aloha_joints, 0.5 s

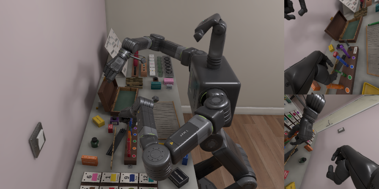R joints 92 49 -74 113 86 -48 -18, 491 -74 332, 49 14 -86, 17 95 26, 7, tips 17 31 107, 18 63 108, 7 44 74, -10 40 66, -22 38 59. L joints 76 44 -82 129 52 -64 45, 382 46 156, 2 -5 -100, -72 70 -5, 11, tips 16 -28 124, 15 -65 125, 7 -43 74, -10 -40 66, -21 -39 59. Torso joints 313. Base. Camera 310 999 980, 1 -83 -56, -100 -2 2
[1.320, 0.767, -1.439, 2.248, 0.916, -1.112, 0.788, 0.12, 0.016, -0.028, 0.124, 0.015, -0.065, 0.125, 0.007, -0.043, 0.074, -0.010, -0.040, 0.066, -0.021, -0.039, 0.059, 1.608, 0.861, -1.294, 1.966, 1.493, -0.839, -0.320, 0.07, 0.017, 0.031, 0.107, 0.018, 0.063, 0.108, 0.007, 0.044, 0.074, -0.010, 0.040, 0.066, -0.022, 0.038, 0.059, 0.313, 0.000, 0.000, 0.000]

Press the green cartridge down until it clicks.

[1.245, 0.829, -1.361, 2.051, 1.178, -0.845, 0.667, 0.12, 0.016, -0.027, 0.124, 0.015, -0.065, 0.125, 0.007, -0.043, 0.073, -0.010, -0.040, 0.066, -0.021, -0.039, 0.058, 1.590, 0.760, -1.290, 1.831, 1.822, -0.984, -0.755, 0.08, 0.017, 0.031, 0.107, 0.018, 0.063, 0.107, 0.007, 0.044, 0.074, -0.010, 0.040, 0.065, -0.021, 0.039, 0.059, 0.312, 0.000, 0.000, 0.000]
